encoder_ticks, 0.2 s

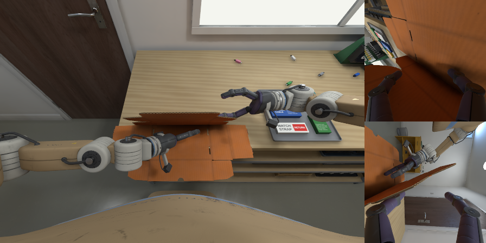R joints 68 49 -108 85 12 60 64, 374 -124 1014, -11 99 -3, 0 3 100, 85, tips 0 -51 146, 0 50 147. L joints 42 30 -92 117 -1 -50 27, 340 -8 875, 51 -60 -62, 2 73 -68, 98, tips 0 56 146, 0 -58 146. Torso joints 545. Base. Head 0 58. Camera 83 -2 1400, 52 0 -85, 0 -100 0
2822,2608,824,3011,2188,2726,2775,85,0,-51,146,0,50,147,2528,2388,1005,3378,2042,1477,2355,98,0,56,146,0,-58,146,545,0,0,2048,2048,2712

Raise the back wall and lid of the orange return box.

2854,2585,844,2919,2153,2768,2807,85,0,-52,147,0,50,147,2516,2394,996,3355,2066,1513,2341,126,0,90,136,0,-58,146,545,0,0,2048,2049,2712
